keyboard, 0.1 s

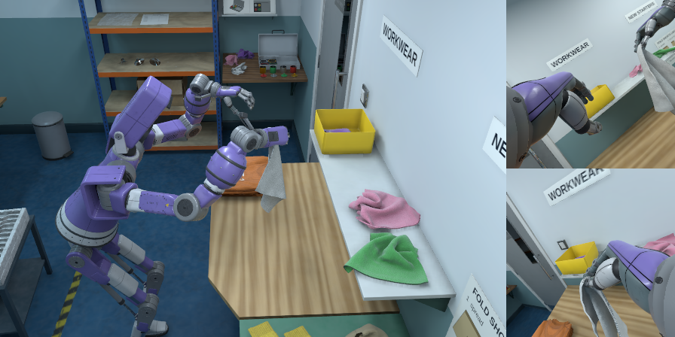R 94 800 1408, 8 55 83, 99 -15 0, 0, tips 14 40 125, 22 50 126, 6 52 126, -13 47 122. L -30 840 1686, 61 77 -19, -73 64 23, 50, tips 15 -14 124, 21 -79 126, 4 -80 125, -13 -80 122. Base. Camera 2141, 0 56 83, 100 -1 0

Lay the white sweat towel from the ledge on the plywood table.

R> w1 e1 L> f3 k1 l1
